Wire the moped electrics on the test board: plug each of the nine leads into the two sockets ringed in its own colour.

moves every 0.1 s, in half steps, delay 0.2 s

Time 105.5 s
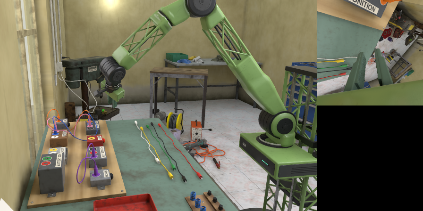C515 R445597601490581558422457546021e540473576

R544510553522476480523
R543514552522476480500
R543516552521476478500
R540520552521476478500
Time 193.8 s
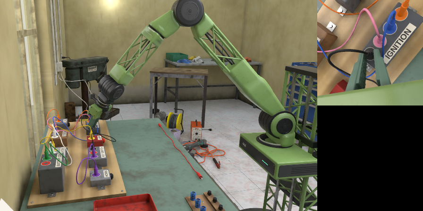C515 R419620580454586520541501591022e529483577

R508484496
R516470493
R525454489498502499500
R539446478494504495500
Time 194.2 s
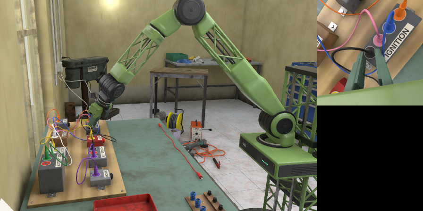C515 R420617579454586520541501591022e530481577

R559446464489506491500
R572456451483508486500
R579468441479512482500
R582476436475514479500
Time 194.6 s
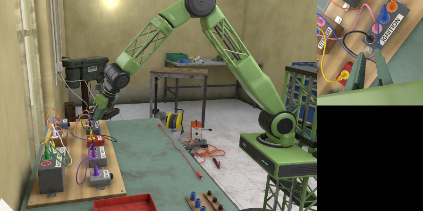C515 R430606573458589517544504590022e540473575

R588482430474514478500
R592484428472514477500
R593488424472514477500
R593490424474514475500
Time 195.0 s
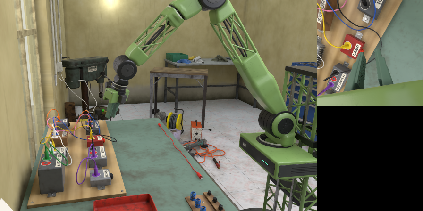C515 R448601560472596504554512583022e551465573

R591492425472514474500
R590496424471514476500
R590496424472514477500
R591498425472514477500
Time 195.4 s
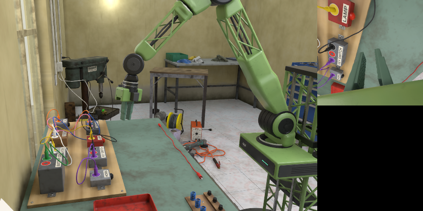C515 R468599543489598487565517574022e559460571

R591500425471514476500
R590502424471514476500
R590504424474514475500
R591504425474514475522
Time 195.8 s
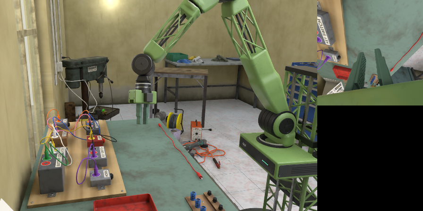C515 R487598527502595468575520563022e565457569

R590508424472514477500
R589510425472516477500
R589514425471514476500
R587516427471514476500
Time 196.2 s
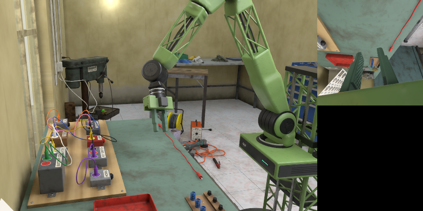C515 R506599511513585449585517550037e568456566

R584522427472514477500
R584528427472514477500
R582538430474514475500
R573548438475514477500
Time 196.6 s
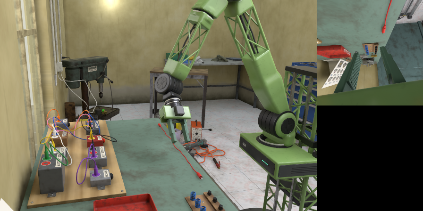C515 R525603495519571432592511538044e567457561

R554556454477512481500
R534560471480510483500
R516554487488506490500
R505538497494502495500
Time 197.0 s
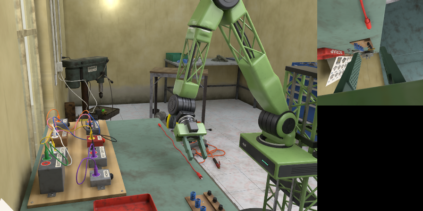C515 R538613484521555419596503527044e557466550

R500518500
hold
R503500500
hold
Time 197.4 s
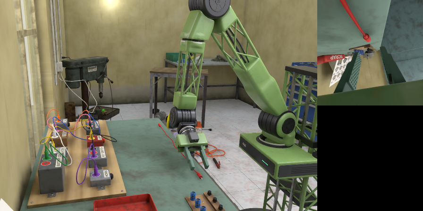C515 R539620483522550416597500525044e547475545

R501506498500500500481
R501522498
R503536497
R501536498
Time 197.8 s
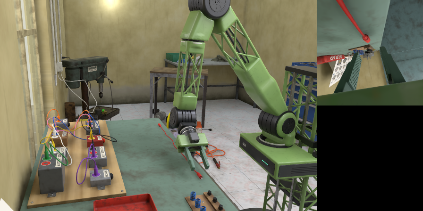C515 R540621483522550416597500526040e546475545

R503528500
R502516501501500498500
R500508500
hold
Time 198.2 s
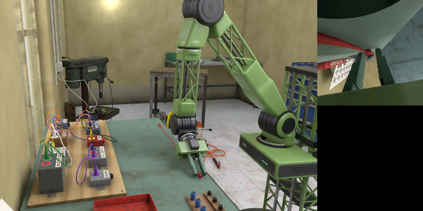C515 R540628482522550416597500526024e541481542

hold
R500504500500500500490
R500504500500500500490
R500504500502500501477
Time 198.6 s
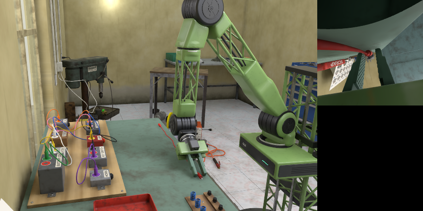C515 R540628482522550416597500526024e540481542

hold
hold
hold
hold
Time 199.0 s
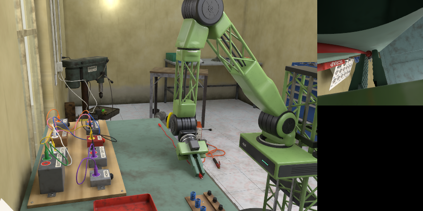C515 R541628482522550416597500526011e540481542

R497502500
R497496500
R498484499502498501500
R497468500505494507500
